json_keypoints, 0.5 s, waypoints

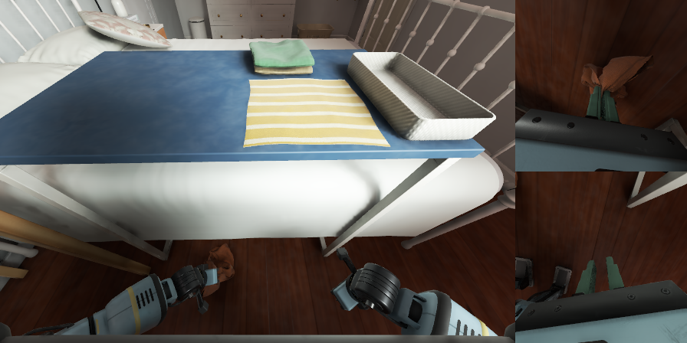R 331 -263 342, 5 -1 -100, 49 -87 3, 20. L 387 184 174, 20 -19 -96, -14 97 -22, 4. Base. Head 0 52. Camera 284 0 1003, 62 0 -78, 0 -100 0
{"right": {"points": [324.7, -262.3, 461.9, 321.3, -246.1, 341.4, 340.9, -280.8, 342.8]}, "left": {"points": [363.2, 206.6, 289.5, 385.8, 195.2, 171.6, 389.1, 172.2, 176.9]}, "base": [0.0, 0.0, 0.000], "head": [0.000, 0.899]}

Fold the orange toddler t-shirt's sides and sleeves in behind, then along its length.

{"right": {"points": [324.8, -262.3, 508.8, 321.2, -245.9, 388.3, 340.7, -280.6, 389.6]}, "left": {"points": [363.2, 206.1, 337.2, 386.6, 194.7, 219.5, 389.8, 171.5, 224.8]}, "base": [0.0, -0.2, 0.000]}
